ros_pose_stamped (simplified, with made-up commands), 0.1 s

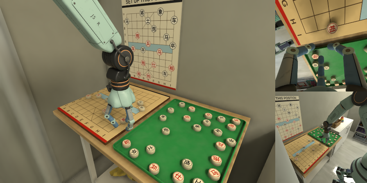R 407 -100 57, 0 1 -100, 60 -80 -1, 40, tips 0 -28 146, 24 14 146, -24 14 147. Base. Camera 36 -404 413, 76 49 -43, 52 -85 -4
pose: {position: {x: 0.4068, y: -0.1003, z: 0.0575}, orientation: {x: -0.948, y: -0.318, z: -0.003, w: 0.004}}
gripper: {position: 0.0399}
thumb: {thumb_x: 0.0000, thumb_y: -0.0277, thumb_z: 0.1464}
index: {index_x: 0.0240, index_y: 0.0144, index_z: 0.1465}
middle: {middle_x: -0.0244, middle_y: 0.0140, middle_z: 0.1468}
base: {forward: 0.0000, left: 0.0000, turn_left: 0.000}

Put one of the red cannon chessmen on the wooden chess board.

pose: {position: {x: 0.3754, y: -0.1292, z: 0.0526}, orientation: {x: -0.933, y: -0.360, z: -0.003, w: 0.004}}
thumb: {thumb_x: 0.0000, thumb_y: -0.0280, thumb_z: 0.1463}
index: {index_x: 0.0241, index_y: 0.0145, index_z: 0.1465}
middle: {middle_x: -0.0243, middle_y: 0.0139, middle_z: 0.1470}
